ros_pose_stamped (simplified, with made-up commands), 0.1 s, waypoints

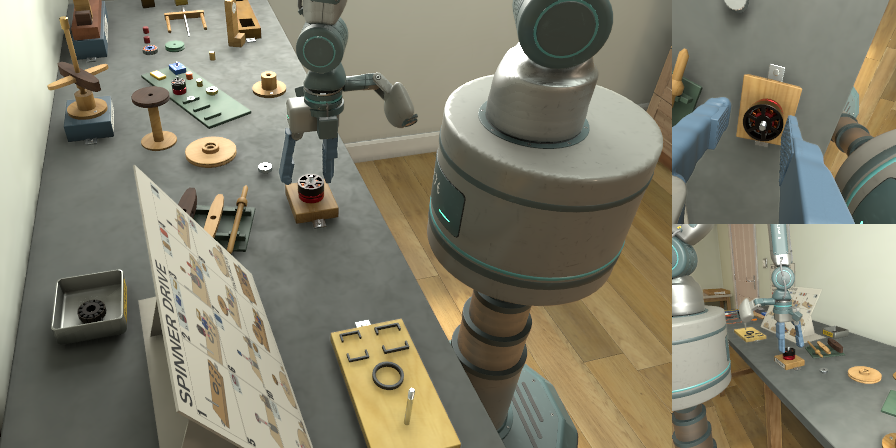R 355 -107 67, -1 0 -100, -100 -4 1, 60. Base. Camera 501 797 704, -14 -76 -64, -99 17 2
pose: {position: {x: 0.3548, y: -0.1069, z: 0.0668}, orientation: {x: 0.722, y: -0.692, z: -0.005, w: 0.004}}
gripper: {position: 0.0599}
base: {forward: 0.0000, left: 0.0000, turn_left: 0.000}

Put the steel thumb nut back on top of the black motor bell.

pose: {position: {x: 0.4037, y: -0.1783, z: 0.0908}, orientation: {x: 0.798, y: -0.602, z: -0.005, w: 0.001}}
gripper: {position: 0.0439}
base: {forward: 0.0009, left: -0.0004, turn_left: 0.000}
